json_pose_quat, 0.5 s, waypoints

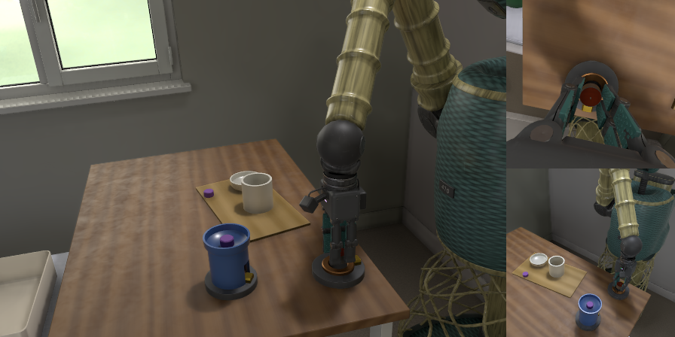R 553 170 898, 1 0 -100, -5 -100 0, 33. Camera 860 928 1451, -17 -90 -41, -97 21 -7
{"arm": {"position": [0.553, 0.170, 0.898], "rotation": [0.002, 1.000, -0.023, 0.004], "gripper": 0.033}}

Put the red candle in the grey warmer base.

{"arm": {"position": [0.553, 0.169, 0.878], "gripper": 0.030}}
